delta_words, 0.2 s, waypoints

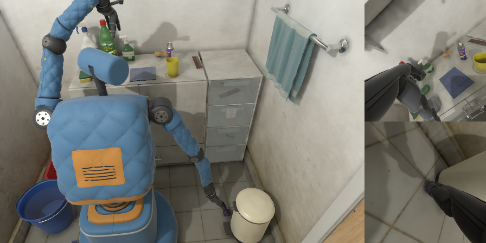R 166 1432 765, -34 91 -25, 94 34 -4, 29, tips 58 103 74, 33 143 96, 6 154 101, -22 144 97. L -338 397 1140, 0 100 -5, 8 -5 -100, 96, tips 17 13 122, 29 -106 123, 6 -107 125, -18 -107 121. Camera 1501, -1 66 76, 100 2 0

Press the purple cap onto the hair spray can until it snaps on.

R left 11 up 1 near 4 tipnear 3 ccw 3 tipleft 2 open 1t500500499i500500500m500501496r500500500 L right 0
